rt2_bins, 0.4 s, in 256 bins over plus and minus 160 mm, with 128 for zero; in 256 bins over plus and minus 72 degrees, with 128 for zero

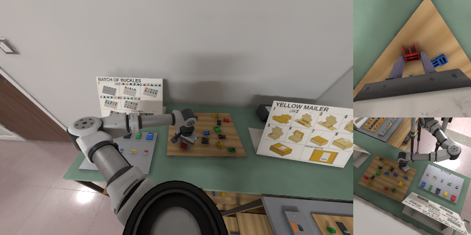R 603 -57 24, 0 1 -100, 58 82 1, 43. Base. Camera 250 -2 624, 69 -1 -73, -2 -100 0

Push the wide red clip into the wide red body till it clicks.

0 128 128 133 128 128 128 192 128 128 128
